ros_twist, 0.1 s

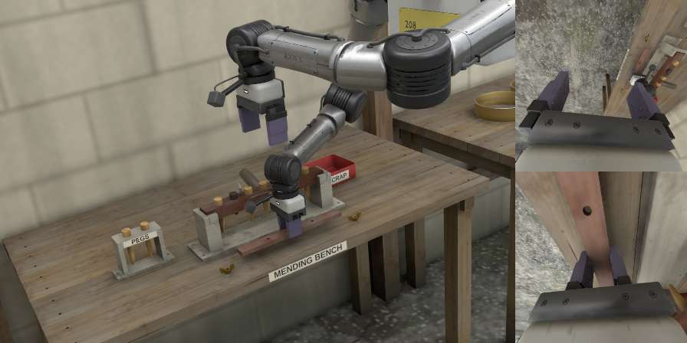R 349 -261 43, 0 0 -100, 0 -100 0, 29. L 527 0 437, 0 0 -100, 0 -100 0, 94. Base. Camera 1082 1049 862, -41 -82 -39, -86 49 -13

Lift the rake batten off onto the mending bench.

right_twist: {linear: {x: 0.001, y: 0.011, z: -0.068}, angular: {x: -0.01, y: 0.03, z: 0.00}}
right_gripper: {position: 0.000}
left_twist: {linear: {x: 0.000, y: 0.000, z: 0.000}, angular: {x: 0.00, y: 0.00, z: 0.00}}
left_gripper: {position: 0.094}
cmd_vel: {linear: {x: 0.000, y: 0.000}, angular: {z: 0.00}}
